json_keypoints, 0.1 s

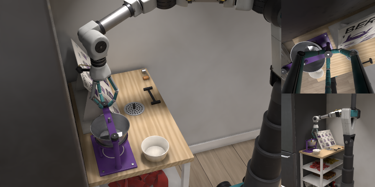R 684 -259 188, 0 0 -100, -82 -57 0, 23, tips 0 -17 199, 16 9 199, -15 9 199. Base. Camera 857 849 1109, -23 -75 -62, -95 32 -4
{"arm": {"points": [684.2, -258.8, 307.6, 701.5, -246.5, 187.6, 666.4, -271.1, 187.6], "thumb": [0.0, -17.3, 198.9], "index": [16.2, 8.7, 198.6], "middle": [-15.3, 9.1, 198.7]}, "base": [0.0, 0.0, 0.000]}

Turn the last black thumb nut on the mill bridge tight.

{"arm": {"points": [683.0, -259.6, 308.0, 696.8, -259.3, 188.0, 668.5, -259.4, 188.0], "thumb": [0.0, -3.4, 194.8], "index": [-1.4, 0.7, 192.6], "middle": [1.6, -2.0, 191.8]}}
